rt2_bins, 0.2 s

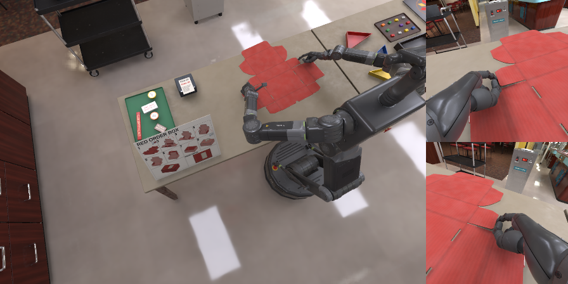R 546 -218 9, 0 46 -89, 100 0 0, 0, tips 33 78 95, 27 110 121, 5 40 64, -10 37 58, -22 38 55. L 536 220 9, 1 -46 -89, -100 -3 0, 0, tips 32 -78 94, 27 -110 121, 6 -40 64, -10 -38 59, -22 -38 54. Base. Camera -109 812 1309, 32 -14 -94, -46 -89 -3

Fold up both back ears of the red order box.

0 128 131 133 142 128 128 255 128 128 128 128 128 128 128 128 128 128 128 128 128 128 128 128 124 133 113 127 129 255 128 128 128 129 129 129 128 128 128 128 128 128 128 128 128 128 128 128
